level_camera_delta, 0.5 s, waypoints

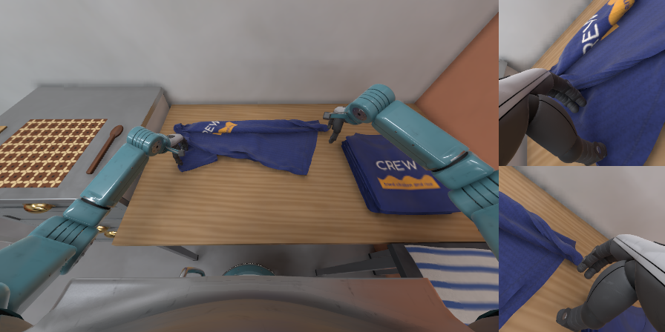R 306 436 457, 1 100 1, 26 -1 97, 61, tips 15 9 124, 21 85 126, 4 84 126. L -275 537 432, 0 100 1, -1 1 -100, 60, tips 15 -9 124, 21 -84 125, 4 -85 126. Base. Head 0 55. Camera 1353, 0 82 57, 100 0 0

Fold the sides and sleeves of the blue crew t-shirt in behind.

R500500500500500500501t500500500i500500500m500501500 L495502464499500500499t500500501m501501500
